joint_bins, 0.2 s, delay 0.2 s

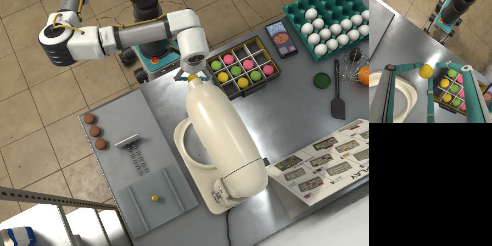R joints 116 30 -96 105 118 -89 -18, 524 -37 107, -15 7 -99, -3 100 8, 41, tips 0 -28 199, 21 12 198, -25 15 199. Torso joints 284. Base. Camera 966 -275 1189, -26 11 -96, 48 87 -3

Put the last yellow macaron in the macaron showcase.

127 108 130 118 127 133 150 38 128 128 128 128 128 128 128 128 128 128 128 128 128
